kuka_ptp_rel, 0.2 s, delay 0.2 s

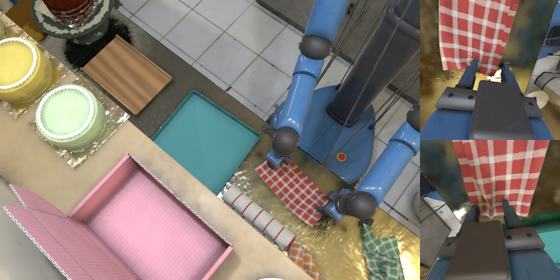R joints -24 16 74 0 -90 -65, 488 -37 835, -2 0 -100, 100 -3 -2, 55. L joints 3 10 80 14 -92 -96, 494 187 838, -2 -24 -97, -100 4 1, 55. Torso joints 776. Base. Camera 863 78 2078, -20 -26 -94, -69 73 -5

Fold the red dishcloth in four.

R: PTP_REL {A1 -0.37, A2 -1.04, A3 1.46, A4 0.00, A5 -0.40, A6 0.37}
R: GRIP(54.5)
L: PTP_REL {A1 0.14, A2 -1.45, A3 1.84, A4 0.00, A5 -0.41, A6 -0.05}
L: GRIP(55.1)
